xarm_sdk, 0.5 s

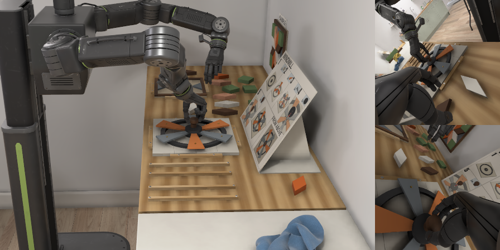R 463 -23 68, 0 -1 -100, 83 56 -1, 29, tips 13 19 104, 20 60 105, 5 61 105, -8 34 55, -18 33 50. L 546 241 123, 0 -2 -100, 33 94 -2, 49, tips 13 -9 104, 20 -70 105, 6 -70 105, -9 -34 55, -18 -33 50. Base. Camera 339 -1679 787, 6 91 -41, 100 -6 1
right.set_servo_cartesian([462.7, -23.1, 68.0, -179.4, 0.5, 124.0])
right.set_gripper_position(308)
right.move_thumb(12.7, 18.7, 104.3)
right.move_index(19.9, 60.5, 105.5)
right.move_middle(5.2, 60.6, 105.2)
right.move_ring(-8.2, 33.6, 55.4)
right.move_little(-18.0, 32.6, 50.0)
left.set_servo_cartesian([545.9, 240.6, 123.3, -179.1, 0.4, 160.6])
left.set_gripper_position(516)
left.move_thumb(13.0, -8.8, 104.3)
left.move_index(20.4, -70.4, 105.4)
left.move_middle(5.8, -70.1, 105.1)
left.move_ring(-8.5, -34.0, 55.4)
left.move_little(-18.1, -32.9, 50.2)
base.move(0.0, 0.0, 0.0)

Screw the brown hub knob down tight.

right.set_servo_cartesian([463.4, -22.8, 68.7, -179.8, 0.0, 134.2])
right.set_gripper_position(115)
right.move_thumb(13.6, 35.1, 100.5)
right.move_index(19.1, 51.7, 103.8)
right.move_middle(5.2, 53.1, 102.9)
right.move_ring(-8.2, 33.6, 52.5)
right.move_little(-17.0, 32.7, 48.2)
left.set_servo_cartesian([546.0, 241.3, 123.3, -179.1, 0.4, 160.6])
left.set_gripper_position(520)
left.move_thumb(13.1, -8.8, 104.4)
left.move_index(20.3, -70.7, 105.5)
left.move_middle(5.8, -70.3, 105.1)
left.move_little(-17.9, -32.9, 50.3)
base.move(-0.2, -0.1, 0.0)
